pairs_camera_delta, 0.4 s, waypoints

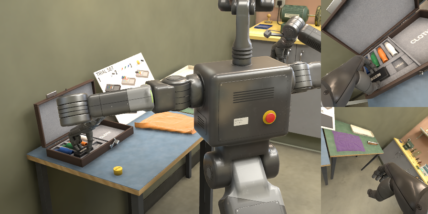R 516 -181 1966, 2 92 38, -12 -38 92, 36, tips 15 21 125, 21 72 125, 4 73 125, -12 73 122, -27 75 109. L -309 168 1781, 2 93 38, 86 18 -48, 29, tips 15 -25 124, 23 -68 125, 6 -68 125, -10 -43 56, -22 -42 51. Base. Camera 862, -2 -93 -37

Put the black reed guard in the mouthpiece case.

R: position x=+1 y=+0 z=+0 rotation rx=+0.0 ry=+0.0 rz=+0.0 thumb thumb_x=+0 thumb_y=+0 thumb_z=+0 index index_x=+0 index_y=-1 index_z=+0 ring ring_x=+0 ring_y=+0 ring_z=+0 little little_x=+0 little_y=+0 little_z=+0 | L: position x=+1 y=+0 z=+0 rotation rx=+0.0 ry=+0.0 rz=-0.1 grip=+5 thumb thumb_x=+0 thumb_y=+3 thumb_z=+0 index index_x=+0 index_y=-3 index_z=+0 middle middle_x=+0 middle_y=-3 middle_z=+0 ring ring_x=+0 ring_y=+0 ring_z=+0 little little_x=+1 little_y=+1 little_z=+1
